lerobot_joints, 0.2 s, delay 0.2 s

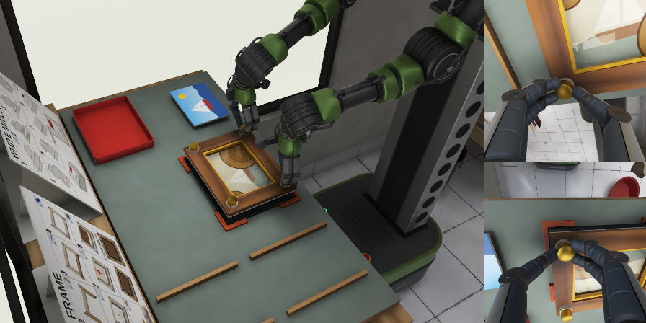R joints -19 33 48 -30 -90 -73, 622 -68 959, -2 16 -99, -8 98 16, 16, tips 0 -18 145, 12 16 146, -12 15 146. L joints -4 29 55 30 -93 74, 620 148 961, 4 15 -99, -32 -93 -15, 16, tips 0 18 145, 12 -15 146, -12 -16 146. Torso joints 835. Base. Camera 1179 836 1886, -37 -60 -71, -87 48 5
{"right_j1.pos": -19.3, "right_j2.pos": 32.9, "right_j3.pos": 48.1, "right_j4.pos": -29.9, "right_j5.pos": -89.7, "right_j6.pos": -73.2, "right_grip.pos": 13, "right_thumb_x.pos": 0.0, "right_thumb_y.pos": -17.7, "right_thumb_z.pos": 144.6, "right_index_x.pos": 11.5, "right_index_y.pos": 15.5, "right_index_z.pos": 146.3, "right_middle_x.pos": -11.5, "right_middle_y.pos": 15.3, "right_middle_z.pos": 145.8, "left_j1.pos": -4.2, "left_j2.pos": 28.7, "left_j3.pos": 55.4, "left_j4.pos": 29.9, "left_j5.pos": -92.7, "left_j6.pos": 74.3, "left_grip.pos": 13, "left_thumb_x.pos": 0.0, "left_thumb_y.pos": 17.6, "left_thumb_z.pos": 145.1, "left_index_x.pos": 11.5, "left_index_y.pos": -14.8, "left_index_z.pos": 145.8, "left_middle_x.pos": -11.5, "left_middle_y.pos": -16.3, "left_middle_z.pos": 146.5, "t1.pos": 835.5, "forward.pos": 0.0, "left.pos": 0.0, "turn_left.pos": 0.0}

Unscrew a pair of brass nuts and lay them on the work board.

{"right_j1.pos": -18.4, "right_j2.pos": 24.6, "right_j3.pos": 61.9, "right_j4.pos": -22.3, "right_j5.pos": -62.8, "right_j6.pos": -134.6, "right_grip.pos": 1, "right_thumb_x.pos": 0.0, "right_thumb_y.pos": -10.1, "right_thumb_z.pos": 141.7, "right_index_x.pos": 11.5, "right_index_y.pos": 8.6, "right_index_z.pos": 144.0, "right_middle_x.pos": -11.5, "right_middle_y.pos": 9.5, "right_middle_z.pos": 143.8, "left_j1.pos": -5.0, "left_j2.pos": 20.7, "left_j3.pos": 67.9, "left_j4.pos": 22.0, "left_j5.pos": -64.3, "left_j6.pos": 135.2, "left_grip.pos": 1, "left_thumb_x.pos": 0.0, "left_thumb_y.pos": 7.1, "left_thumb_z.pos": 141.8, "left_index_x.pos": 11.5, "left_index_y.pos": -9.2, "left_index_z.pos": 143.9, "left_middle_x.pos": -11.5, "left_middle_y.pos": -8.3, "left_middle_z.pos": 143.7, "t1.pos": 835.6, "forward.pos": 0.1, "left.pos": 0.0, "turn_left.pos": 0.0}
